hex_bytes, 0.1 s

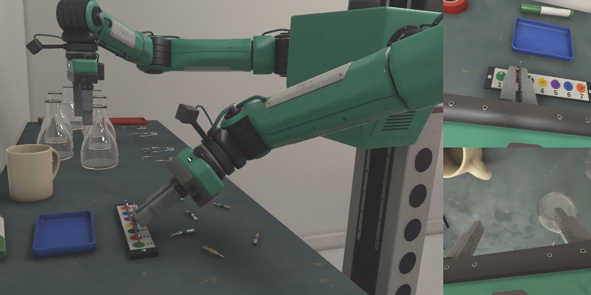R -297 147 902, 0 100 0, -44 0 90, 110. L -108 245 587, -75 60 -27, -34 0 94, 5. Camera 290, 1 22 97, 100 -4 0

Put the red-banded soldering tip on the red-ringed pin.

8008008008008008000007F68067F4800800800FFF
